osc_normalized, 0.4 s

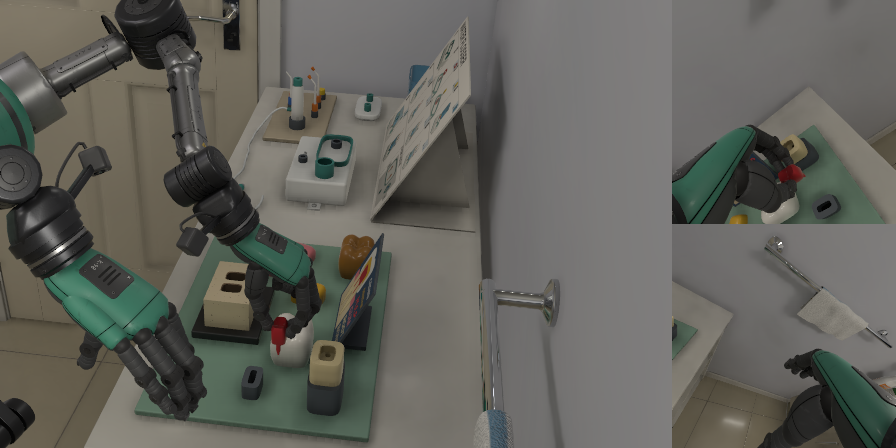R 514 -101 262, 0 0 -100, 100 0 0, 96, tips 15 -12 123, 21 106 124, 4 106 125, -13 107 122, -28 104 102. L 535 180 127, -1 0 -100, -97 -24 1, 15, tips 15 -33 124, 23 -63 125, 6 -62 125, -10 -41 57, -22 -41 52. Camera 884 -621 815, -28 81 -52, 94 35 4

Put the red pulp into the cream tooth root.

[0.000, 0.000, 0.000, 0.000, 0.000, 0.000, -1.00, 0.000, 0.000, 0.000, 0.000, 0.000, 0.000, 0.000, 0.000, 0.000, 0.000, 0.000, 0.000, 0.000, 0.000, 0.000, 0.327, 0.082, 0.100, 0.000, 0.000, 0.000, 0.99, 0.000, 0.000, 0.000, 0.000, 0.000, 0.000, 0.000, 0.000, 0.000, -0.006, -0.011, -0.003, -0.004, -0.010, -0.009]
